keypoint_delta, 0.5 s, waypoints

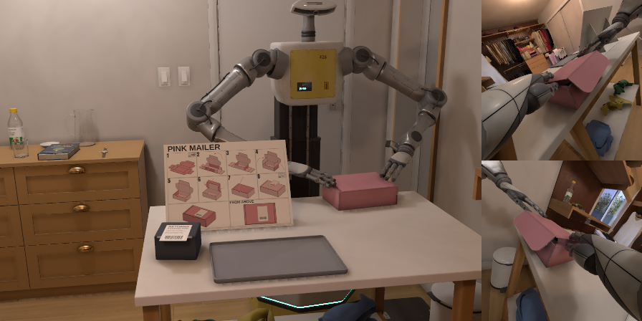R 261 601 1836, 40 91 -1, 73 -33 -59, 39, tips 30 105 101, 29 153 106, 5 166 110, -19 156 105. L 568 599 1905, -35 92 -18, 41 33 85, 39, tips 31 -105 100, 29 -155 105, 6 -166 110, -19 -156 105. Base. Camera 633, -1 25 97, 100 2 0

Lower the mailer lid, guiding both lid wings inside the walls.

R437443485501499497495502502t500500500i499501499m501500501r500500500 L569448510502501505498499497t499501501i500500500m500501501r500500500 B500500500
